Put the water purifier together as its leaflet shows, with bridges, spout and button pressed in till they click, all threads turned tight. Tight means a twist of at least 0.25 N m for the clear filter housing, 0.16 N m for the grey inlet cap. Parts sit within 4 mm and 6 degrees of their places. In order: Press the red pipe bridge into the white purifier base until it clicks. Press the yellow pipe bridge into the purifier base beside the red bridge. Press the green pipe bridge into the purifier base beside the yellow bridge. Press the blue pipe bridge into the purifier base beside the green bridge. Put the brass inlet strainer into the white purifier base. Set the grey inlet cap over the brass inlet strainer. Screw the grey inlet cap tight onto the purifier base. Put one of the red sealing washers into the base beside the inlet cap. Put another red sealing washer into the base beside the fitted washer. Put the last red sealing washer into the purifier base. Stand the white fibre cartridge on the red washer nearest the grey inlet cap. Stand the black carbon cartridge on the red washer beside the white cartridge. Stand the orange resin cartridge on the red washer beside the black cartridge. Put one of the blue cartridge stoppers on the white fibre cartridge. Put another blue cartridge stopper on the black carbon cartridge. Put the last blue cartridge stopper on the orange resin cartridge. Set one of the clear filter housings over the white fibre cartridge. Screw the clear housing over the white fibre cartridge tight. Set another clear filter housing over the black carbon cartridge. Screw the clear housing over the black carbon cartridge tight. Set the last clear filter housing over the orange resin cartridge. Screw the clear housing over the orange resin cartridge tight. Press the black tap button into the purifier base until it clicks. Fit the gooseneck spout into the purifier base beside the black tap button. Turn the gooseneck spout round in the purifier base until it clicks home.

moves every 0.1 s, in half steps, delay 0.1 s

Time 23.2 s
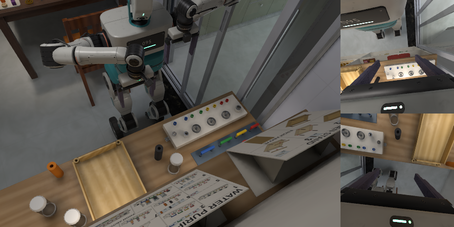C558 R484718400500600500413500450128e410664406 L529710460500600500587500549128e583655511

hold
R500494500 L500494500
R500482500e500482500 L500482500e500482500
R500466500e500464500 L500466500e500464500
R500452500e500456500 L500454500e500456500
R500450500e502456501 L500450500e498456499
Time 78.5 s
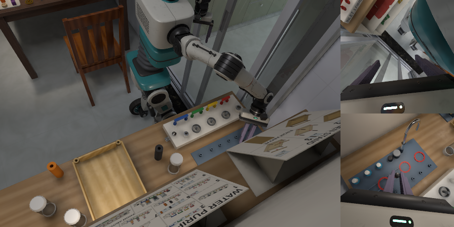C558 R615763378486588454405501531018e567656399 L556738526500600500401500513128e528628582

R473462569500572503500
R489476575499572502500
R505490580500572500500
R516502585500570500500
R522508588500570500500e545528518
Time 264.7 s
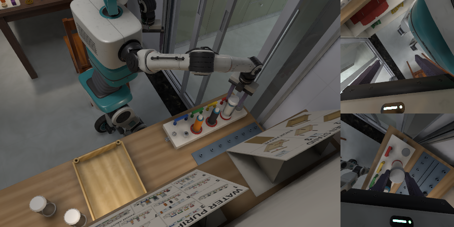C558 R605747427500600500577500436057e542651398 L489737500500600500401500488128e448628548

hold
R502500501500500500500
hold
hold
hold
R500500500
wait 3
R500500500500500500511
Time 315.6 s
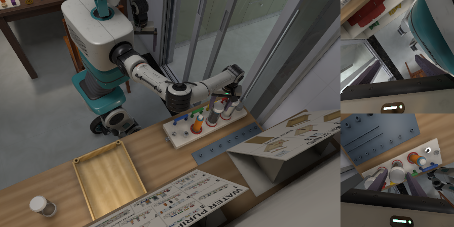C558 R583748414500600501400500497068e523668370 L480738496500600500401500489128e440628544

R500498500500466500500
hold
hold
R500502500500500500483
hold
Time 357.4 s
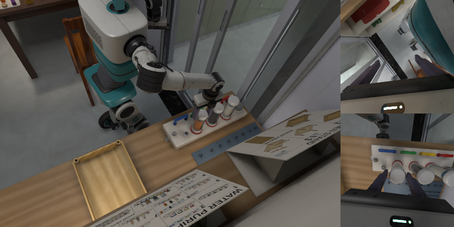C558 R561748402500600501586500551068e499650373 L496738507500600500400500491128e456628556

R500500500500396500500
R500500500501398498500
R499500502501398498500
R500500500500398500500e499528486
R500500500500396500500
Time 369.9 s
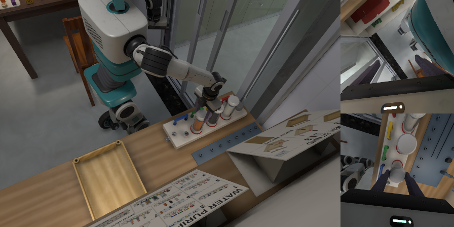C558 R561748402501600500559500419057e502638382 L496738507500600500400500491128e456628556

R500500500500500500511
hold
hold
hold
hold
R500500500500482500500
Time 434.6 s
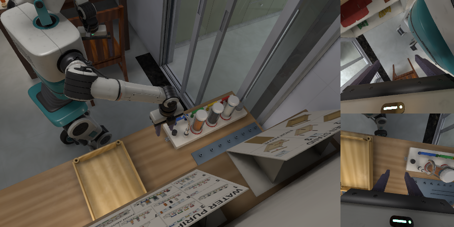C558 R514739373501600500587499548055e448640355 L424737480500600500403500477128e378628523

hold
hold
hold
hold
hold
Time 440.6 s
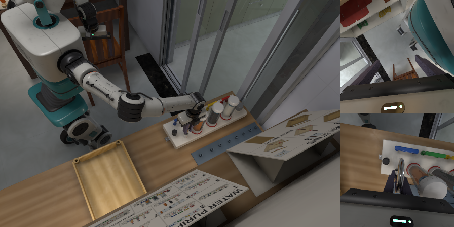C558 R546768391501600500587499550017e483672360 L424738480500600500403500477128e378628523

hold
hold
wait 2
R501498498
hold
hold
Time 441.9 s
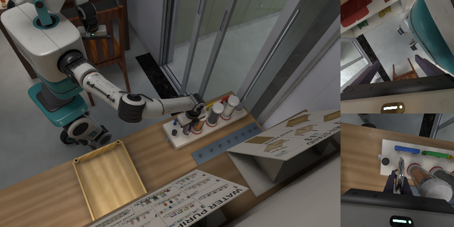C558 R546771391501600500587499550017e484674360 L424738480500600500403500477128e378628523

R498532499
R498532499
hold
R497518500
R497506500
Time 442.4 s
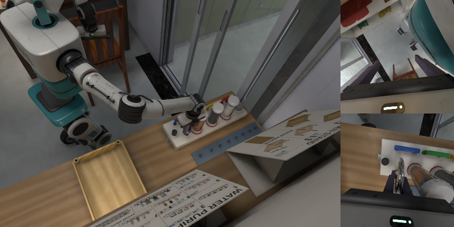C558 R546771391501600499587500549017e484676360 L424738480501600500403501477128e379628523

R499500502
R499494502
hold
hold
hold
R499498502500500500518
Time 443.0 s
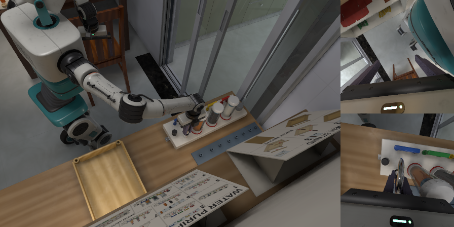C558 R546771391501600499587500549017e484674360 L424738480500600500403500477128e378628523

R499500502
hold
hold
hold
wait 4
R500480500e495496496
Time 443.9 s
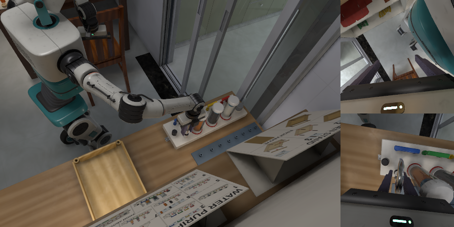C558 R546771391501600499587500549035e484674360 L424738480500600500403500477128e378628523

R500458500
R500442500
R500434500500500500520
R501422498
R498414499
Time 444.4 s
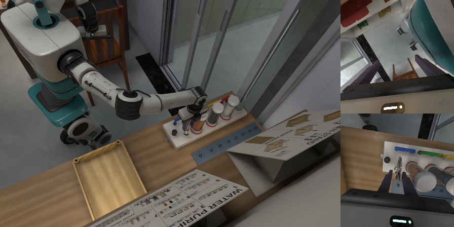C558 R546757391501600499587500549035e481669360 L424738480500600500403500477128e378628523

R491408495
R479410487
R451438471
R423472458
R411498450
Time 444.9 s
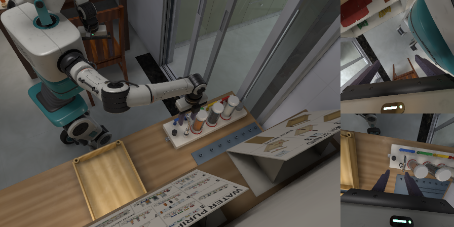C558 R538737386501600499587499549055e472656358 L424738480500600500403500477128e378628523

R410510449
R413514451
R420512455
R438510465
R457506476
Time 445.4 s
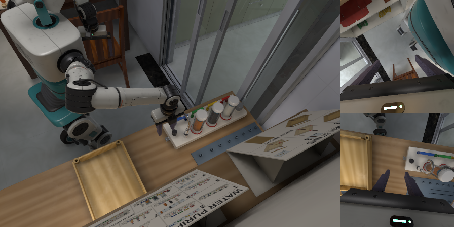C558 R515739373502600499587499549055e449647350 L424738480500600500403500477128e378628523

R479504487
hold
hold
hold
hold
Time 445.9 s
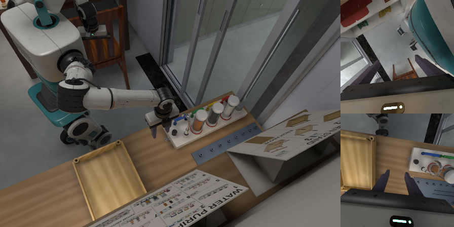C558 R511740371501600499587500549055e444646350 L424738480500600500403500477128e378628523

hold
hold
hold
hold
hold
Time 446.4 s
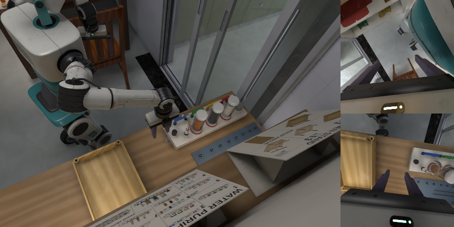C558 R511740371501600499587500549055e444646350 L424738480500600500403500477128e378628523

hold
hold
hold
hold
hold
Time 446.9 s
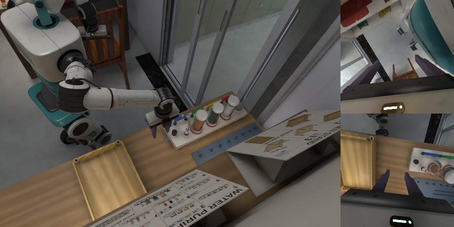C558 R511740371501600499587500549055e444646350 L424738480500600500403500477128e378628523

done
